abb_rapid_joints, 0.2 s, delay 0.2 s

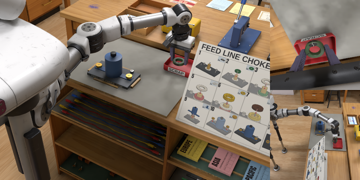R joints -19 96 90 55 90 88 138, 930 -102 78, 13 1 -99, -10 99 0, 51. Torso joints 475. Base. Camera -223 -704 929, 64 46 -62, 59 -80 2
MoveAbsJ [-18.5,96.0,89.8,54.8,90.1,88.0,137.8], vmax, fine, tool0;
g_MoveTo 51.0;
Set_torso [475.5];
Set_base [0.0,0.0,0.0];

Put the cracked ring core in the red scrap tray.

MoveAbsJ [-11.4,95.0,90.7,39.4,91.0,86.7,146.0], vmax, fine, tool0;
g_MoveTo 38.1;
Set_base [0.1,-0.1,0.0];
